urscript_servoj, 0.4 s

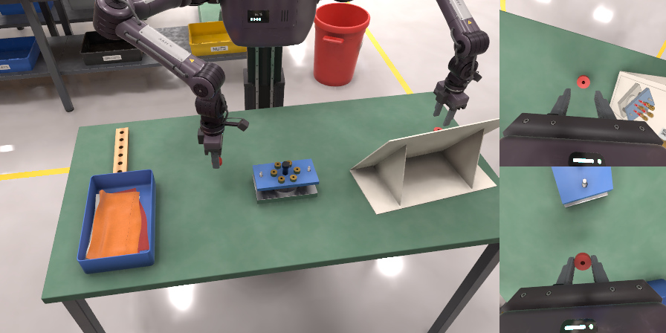R joints 98 40 -120 109 -65 -2 -110, 429 -172 983, 0 0 -100, 100 -5 0, 31. L joints 81 111 -114 94 -58 1 -1, 206 606 935, 0 0 -100, 96 28 0, 46. Torso joints 865. Base. Camera 1329 -88 1872, -70 1 -72, 3 100 -1
servoj([1.7111, 0.7028, -2.0876, 1.8985, -1.1282, -0.0332, -1.9279]) # right
rq_move(184) # right
servoj([1.4196, 1.9368, -1.9869, 1.6452, -1.0119, 0.0161, -0.0183]) # left
rq_move(149) # left
set_torso([0.865])
set_base([0.000, 0.000, 0.0000])

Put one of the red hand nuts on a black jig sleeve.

servoj([1.7251, 0.5896, -2.0751, 1.8607, -1.1294, 0.0114, -2.1286]) # right
rq_move(255) # right
servoj([1.4195, 1.9378, -1.9864, 1.6460, -1.0122, 0.0158, -0.0183]) # left
set_base([0.000, 0.000, -0.0005])
